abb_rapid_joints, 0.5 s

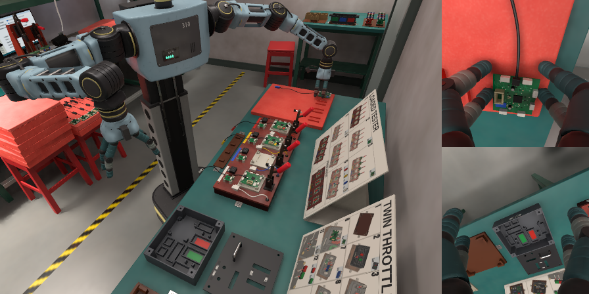R joints 80 79 -72 113 -89 98 123, 418 -358 258, 0 0 -100, 0 100 0, 112, tips 19 -66 131, 19 66 131, -19 66 131, -19 -66 131. L joints 50 82 -86 52 113 -60 -99, 327 674 39, 3 -5 -100, -48 87 -5, 50, tips 19 33 131, 19 -34 131, -19 -34 131, -19 35 131. Torso joints 756. Base. Camera 981 -472 707, -62 46 -64, 62 78 -5
T_ROB_R: MoveAbsJ [79.7,79.2,-72.5,112.6,-88.9,97.6,123.2], vmax, fine, tool0;
T_ROB_R: g_MoveTo 111.7;
T_ROB_R: Set_thumb [18.6,-65.8,131.2];
T_ROB_R: Set_index [18.6,65.7,131.2];
T_ROB_R: Set_middle [-18.6,65.7,131.2];
T_ROB_R: Set_ring [-18.6,-65.7,131.2];
T_ROB_L: MoveAbsJ [50.3,82.4,-85.9,51.5,113.2,-60.2,-99.3], vmax, fine, tool0;
T_ROB_L: g_MoveTo 50.1;
T_ROB_L: Set_thumb [18.6,32.7,131.0];
T_ROB_L: Set_index [18.6,-33.6,131.3];
T_ROB_L: Set_middle [-18.6,-34.5,131.3];
T_ROB_L: Set_ring [-18.6,35.1,131.4];
Set_torso [755.6];
Set_base [0.0,0.0,0.0];

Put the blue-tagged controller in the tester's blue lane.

T_ROB_L: MoveAbsJ [50.3,82.4,-85.9,51.5,113.3,-60.2,-99.3], vmax, fine, tool0;
T_ROB_L: g_MoveTo 46.5;
T_ROB_L: Set_thumb [18.6,31.7,131.0];
T_ROB_L: Set_index [18.6,-31.3,130.8];
T_ROB_L: Set_middle [-18.6,-31.0,131.2];
T_ROB_L: Set_ring [-18.6,30.4,131.2];
